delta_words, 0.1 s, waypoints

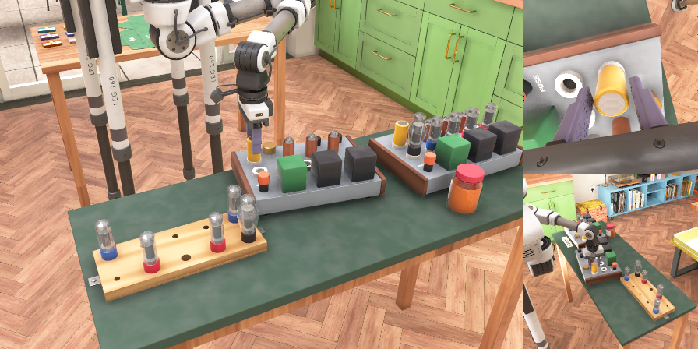R -26 619 1099, 0 100 0, -26 0 97, 42. Base. Camera 729, -1 54 84, 100 1 0

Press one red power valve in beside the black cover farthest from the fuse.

R up 15 cw 1 B500500500
